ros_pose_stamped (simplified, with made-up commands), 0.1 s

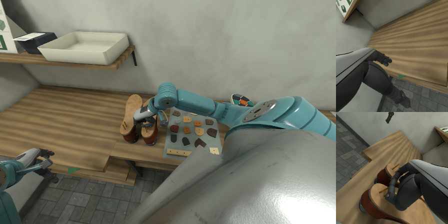R 400 -172 178, 0 0 -100, 77 64 0, 0, tips 17 39 105, 20 51 106, 7 45 64. L 482 184 187, 0 0 -100, -100 0 0, 96, tips 15 12 123, 21 -106 124, 4 -106 125. Base. Head -42 49. Camera 108 -52 628, 48 -44 -76, -67 -74 0
right_pose: {position: {x: 0.4004, y: -0.1722, z: 0.1777}, orientation: {x: 0.425, y: 0.905, z: 0.000, w: 0.001}}
right_gripper: {position: 0.0000}
right_thumb: {thumb_x: 0.0174, thumb_y: 0.0393, thumb_z: 0.1046}
right_index: {index_x: 0.0204, index_y: 0.0514, index_z: 0.1062}
right_middle: {middle_x: 0.0067, middle_y: 0.0448, middle_z: 0.0636}
left_pose: {position: {x: 0.4819, y: 0.1837, z: 0.1870}, orientation: {x: -0.707, y: 0.707, z: 0.000, w: 0.000}}
left_gripper: {position: 0.0960}
left_thumb: {thumb_x: 0.0151, thumb_y: 0.0120, thumb_z: 0.1231}
left_index: {index_x: 0.0212, index_y: -0.1057, index_z: 0.1242}
left_middle: {middle_x: 0.0041, middle_y: -0.1062, middle_z: 0.1253}
base: {forward: 0.0000, left: 0.0000, turn_left: 0.000}
head: {pan: -0.739, tilt: 0.859}

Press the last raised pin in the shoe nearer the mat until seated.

right_pose: {position: {x: 0.3997, y: -0.1730, z: 0.1647}, orientation: {x: 0.424, y: 0.906, z: -0.002, w: 0.000}}
right_thumb: {thumb_x: 0.0194, thumb_y: 0.0513, thumb_z: 0.0986}
right_index: {index_x: 0.0224, index_y: 0.0414, index_z: 0.1001}
right_middle: {middle_x: 0.0068, middle_y: 0.0435, middle_z: 0.0674}
left_pose: {position: {x: 0.4823, y: 0.1835, z: 0.1866}, orientation: {x: -0.707, y: 0.707, z: 0.000, w: 0.000}}
head: {pan: -0.737, tilt: 0.859}
